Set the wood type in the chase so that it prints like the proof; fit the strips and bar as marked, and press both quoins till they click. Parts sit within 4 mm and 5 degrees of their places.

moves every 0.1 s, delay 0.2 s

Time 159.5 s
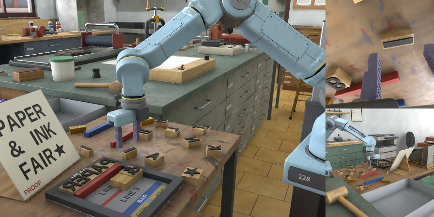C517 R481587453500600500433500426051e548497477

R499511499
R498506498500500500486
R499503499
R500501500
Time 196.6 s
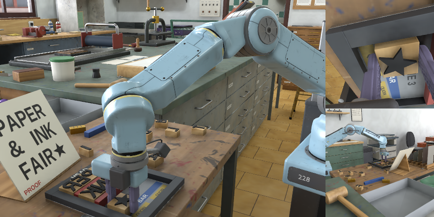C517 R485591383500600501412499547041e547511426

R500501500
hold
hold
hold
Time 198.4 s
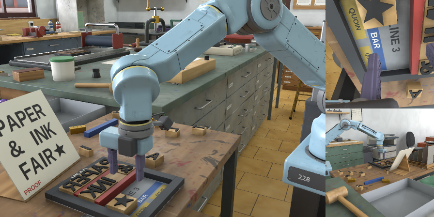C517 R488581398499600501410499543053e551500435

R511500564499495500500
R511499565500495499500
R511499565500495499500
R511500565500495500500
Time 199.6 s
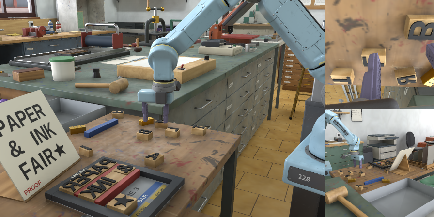C517 R501581483500600500403500522053e565481483

R508501551500496499500
R506502536
R503504521500499500500
R502503509
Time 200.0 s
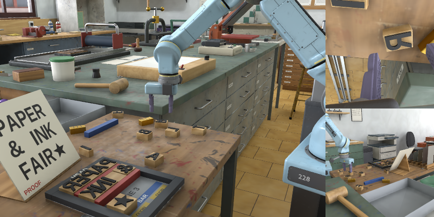C517 R505581507501600500401501516053e569482496

hold
hold
hold
R498503497500499500497
R497507494e496504502
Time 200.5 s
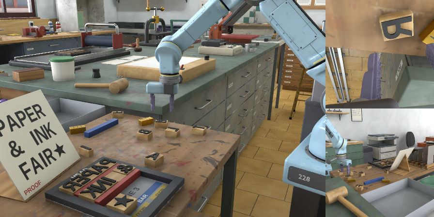C517 R506582510500600500401500515053e570483499

R497516491e493507502
R498522492
R498522495
R498517498
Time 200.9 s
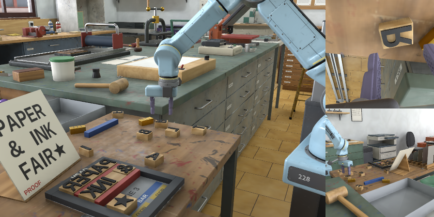C517 R505585508500600500401500514050e568484499

R499511500
R498507500500500500486
hold
hold
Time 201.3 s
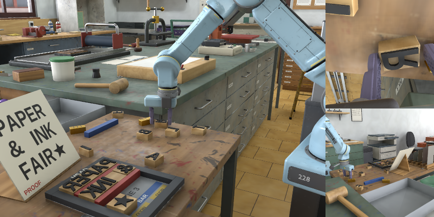C517 R504593507500600500401501514050e564488500

hold
hold
R500500500500500500493
R500499500500500500504
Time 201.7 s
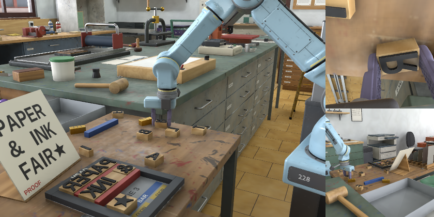C517 R504594507501600500401501514041e563489500

R500493500
R499486500500501500500
R498477495500505500500
R497474486500512500500
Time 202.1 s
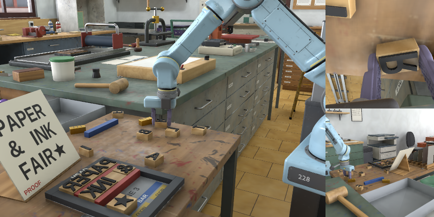C517 R504593507501600500401501514041e564488500

R494479471501525500500
R491490459501537499500
R489497451500544499500
R489499450500546500500
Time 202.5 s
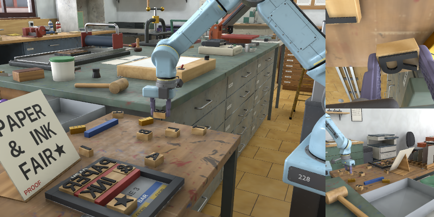C517 R502583501500600500406500534041e566483493

R489499450501546500500
R489500449501546499500
R489501450500546499500
R489500450500546500500
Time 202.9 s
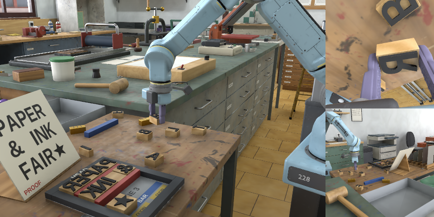C517 R498582479500600500448500585041e562482476

R489500450501547500500e494506462
R488500449501548500500e495509460
R488501448500548500500
R489501447500549500500
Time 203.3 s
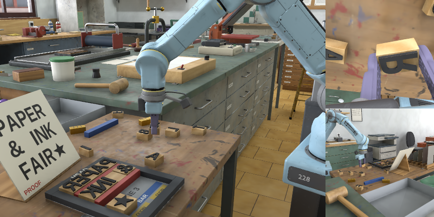C517 R493582457500600500515500599041e559484458

R489500448500549500500
R488500447500550500500
R487501445500551500500
R487501444500551500500
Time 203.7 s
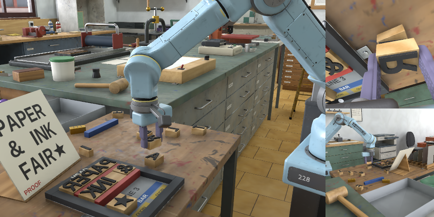C517 R489582434500600500577500564041e558490439

R488501447500549500500
R490501452501544500500
R491503461501537500500
R494505473500525501500
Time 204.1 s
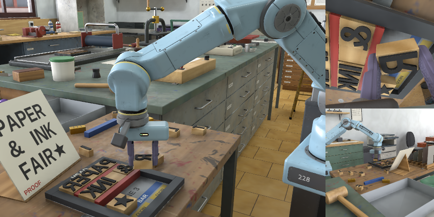C517 R483582408500600500599500485041e558504416

R496506486499514501500
R498504495499507500500
R500502499500502500500
hold
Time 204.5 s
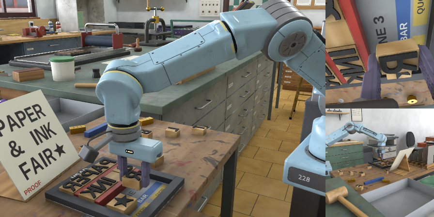C517 R481584397500600500589501455041e558509411

hold
R499506500
R500512498499500501500
R500515498
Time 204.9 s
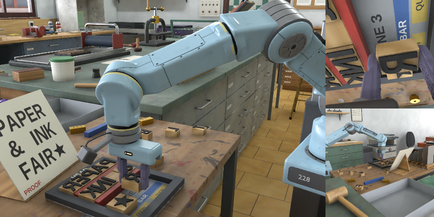C517 R481585397500600500588501453041e558510411

R500513498
R498510497
R498506496
R499503497
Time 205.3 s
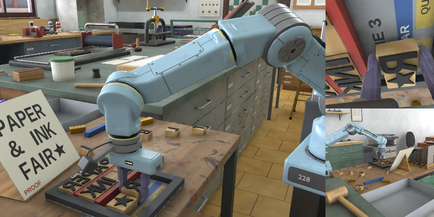C517 R481590396499600500588501453041e557512410

R499501499500500500510
hold
R500501500500500500503
hold
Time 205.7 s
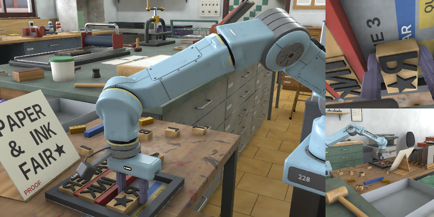C517 R480592395499600500588501453043e556513409

hold
hold
R500499500
R500494500
R499487501500499500500
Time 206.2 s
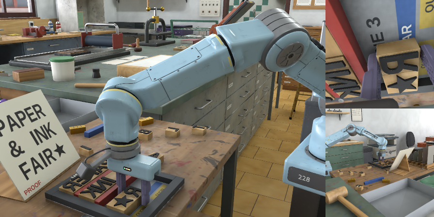C517 R480592395499600500588501453046e556514409

R498479504500495500500
R496476509500488499507
R493481516501476499500
R489490524502464500500
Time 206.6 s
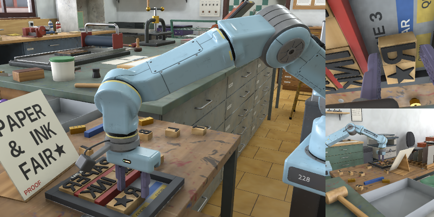C517 R480587396499600500590501456046e557511411

R487497529502456500500
R486499531503452500500
R486500532503451501500
R486500532502450501500
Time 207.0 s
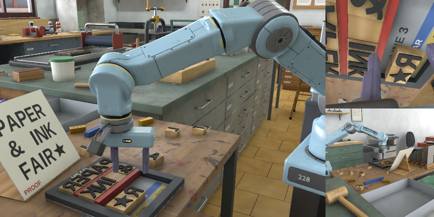C517 R476581405499600502600501503053e553508419

R486500533502450501500
R486500532502450502500
R487500532502450503500
R487500532501451504500
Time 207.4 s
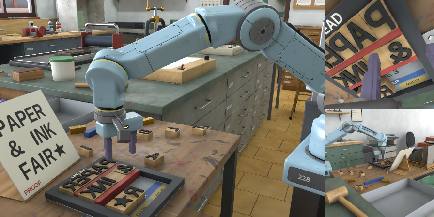C517 R469581419495600504571501570053e548506431

R487500531500451503500
R486500531500452503500
R487500530499454503500
R488500528499456503500
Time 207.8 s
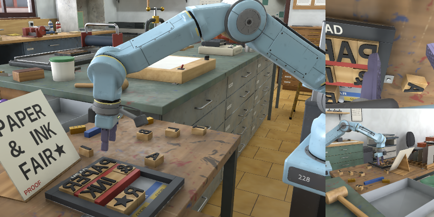C517 R463581433489599500505501600053e545504445

R488500527499458503500
R489500524498462503500
R491501520498469502500
R495503514499480501500
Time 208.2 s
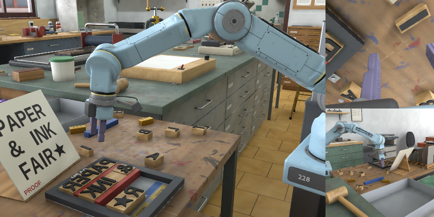C517 R458581445488599491442500582053e541507460

R497503506499489501500
hold
hold
hold
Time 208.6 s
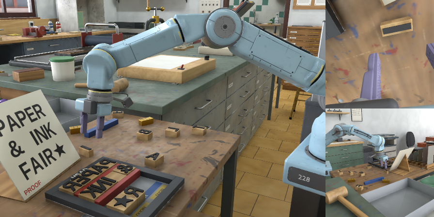C517 R455582452490598486419500558053e538512468

R500500500500500500497
R498503497
R495506494
R492514492
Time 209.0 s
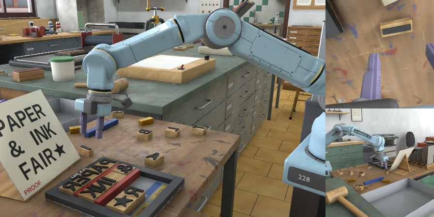C517 R455582452490598485418500558050e538512468

R492520491
R495522494
R498518498
R499512501
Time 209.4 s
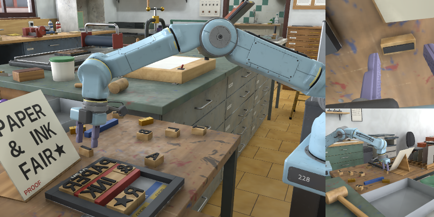C517 R452589448490598486418500557050e535518465

R498507501500500500486
R498502501
hold
hold
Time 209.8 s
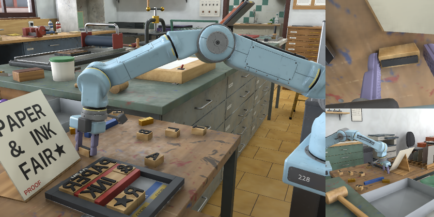C517 R451593448490598486418500558047e534521465

hold
R500500500500500500493
R500499500500500500504
R500494500
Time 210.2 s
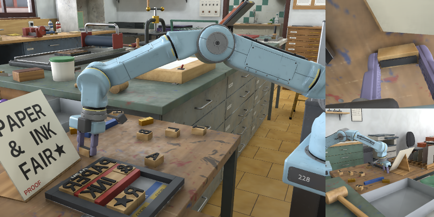C517 R451593448490598486418500558041e534521465

R501487499
R504478496
R508473490500499500500
R518479478500498500500
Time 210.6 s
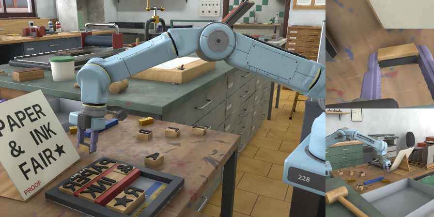C517 R451590448490598486418500558041e534520465

R527489465500497500500e516468490
R534496457500497500500e518468486
R538498454500497500500e519470482
R539500452500497500500e519474480
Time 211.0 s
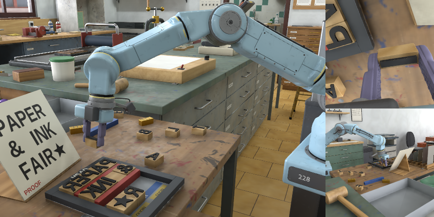C517 R460582437490598485416500555041e540509462

R539500451500497500500
R539500452500496500500
R538499454500496500500
R534500458500497500500
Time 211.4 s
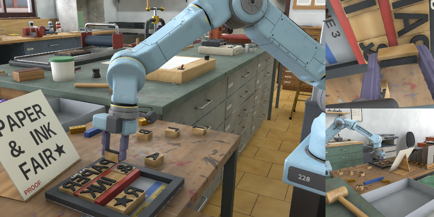C517 R477582416490598485414500551041e548497454

R529502464500498500500
R520504475500498500500
R511506487
R504505495
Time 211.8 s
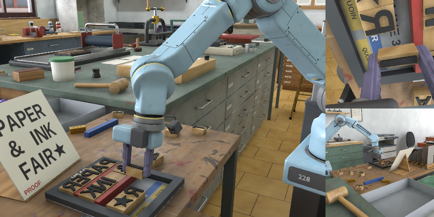C517 R491583399491598484412499547041e555491445

hold
hold
hold
R499506500
R498513501501500500500
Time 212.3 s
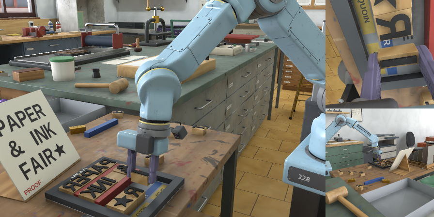C517 R493584397491598484412499547041e556491442

R499516500
R499514499
R498509498
R498506497
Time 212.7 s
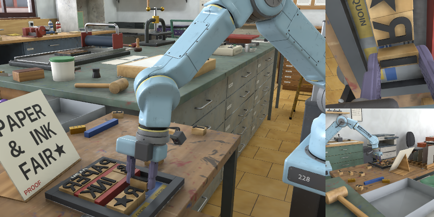C517 R493589397491598485412499547041e554493441

R499503498
R499502499500500500510
R499501500
hold
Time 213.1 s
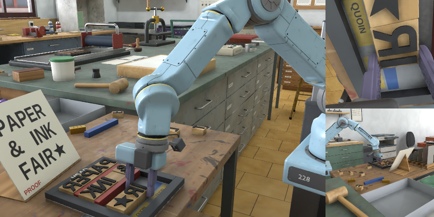C517 R492592396491598485412499547041e552495440

hold
R500500501
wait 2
R500500500500500500494
hold
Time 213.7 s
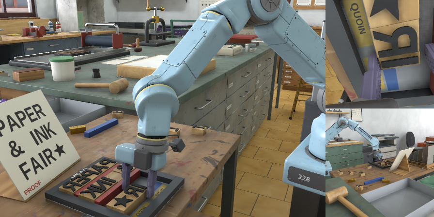C517 R492592396491598485411499547051e552495440

hold
R500499500
R500493500
R501485500500502500500
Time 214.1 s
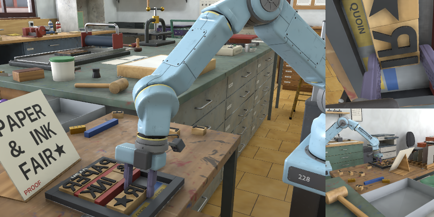C517 R492592396491598485411499547045e552495440

R501478504500507500500
R501476510501514499508
R501482521503527497500
R501491529504540496500
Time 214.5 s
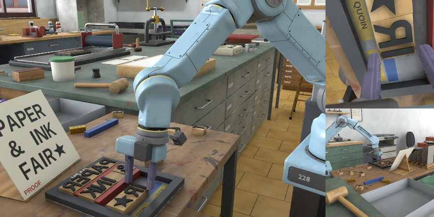C517 R492586397490598485414499551045e555492441

R502498535503547495500
R502499538503551495500
R502500539502552494500
R502500537501551494500
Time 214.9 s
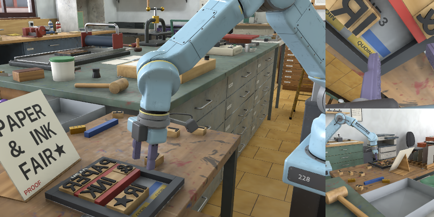C517 R493581408490599494451500587053e561487439

R502501535500547495500
R501501531500541496500
R501502521499529497500
R501504512499518498500
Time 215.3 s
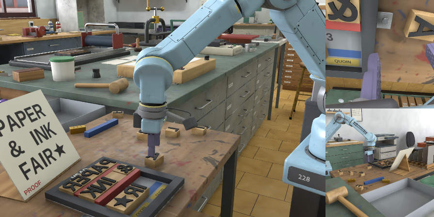C517 R494581425497600501525500597053e562486437

R500503506500509499500
hold
hold
hold
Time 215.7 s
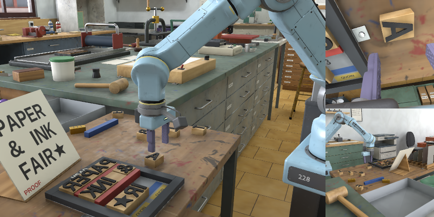C517 R494582431500600500554500584053e561487438

R498503502500499500497
R496508505
R494515507e489508506
R494521506
R496521504
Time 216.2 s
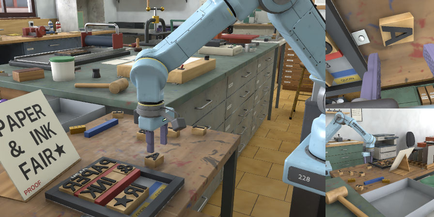C517 R493584432500600500554500584050e560488438

R499518501
R501511501
R502507502500501500486
hold
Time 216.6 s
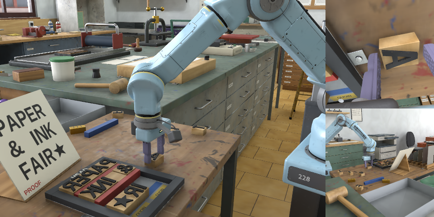C517 R491592434500600500553500585050e555492439

R500500501500500500500
R500500500
hold
R500500500500500500493
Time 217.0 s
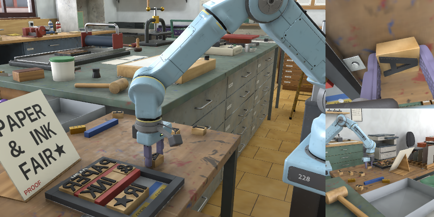C517 R491594435500600500554500584042e555493439

R500498500500500500504
R500493500
R500486499500498500500
R500479494500492500500
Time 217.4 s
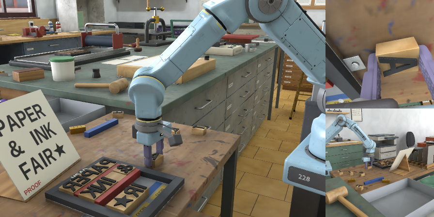C517 R491594435500600500554500584041e555493439

R501474488500483500500
R502479479500470500500
R503489472500458499500
R504497468500452500500
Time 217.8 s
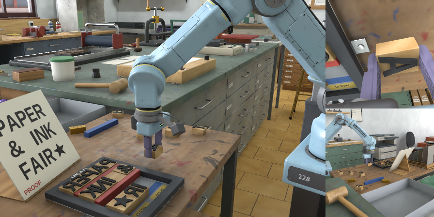C517 R492585432500600500543500591041e558489440

R505499466499450500500
R504500466499450500500
R503500467500450500500
R504501470500454501500
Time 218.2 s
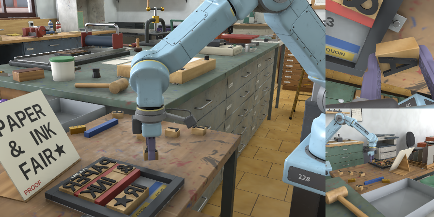C517 R494582419500600500476500597041e559488440

R504503474500461501500
R502505482499472500500
R501506489499483500500
R500504496500492500500
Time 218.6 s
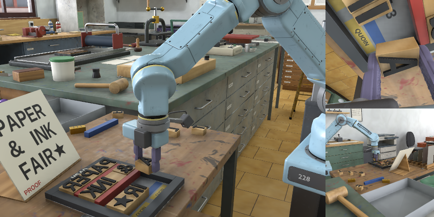C517 R495583406499600501420499560041e557491438

hold
hold
hold
R501506500
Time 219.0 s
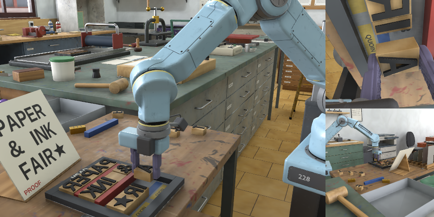C517 R495585403499600501411499546041e556492438

R501512500501501500500
R500515499
R499514498500500500500
R499510498
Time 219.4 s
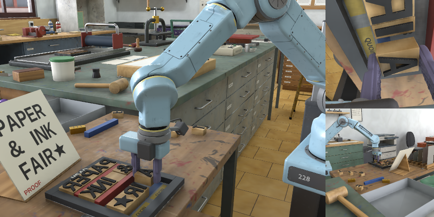C517 R496588403500600502412499547041e555493437

R498506497
hold
R499501499500500500510
R500501500
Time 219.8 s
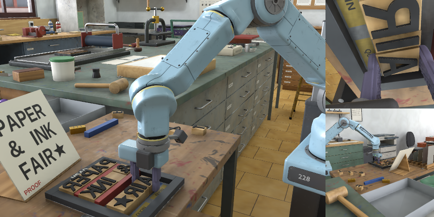C517 R495592402500600501412499547041e553496436

hold
hold
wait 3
R500500501500500500493
hold
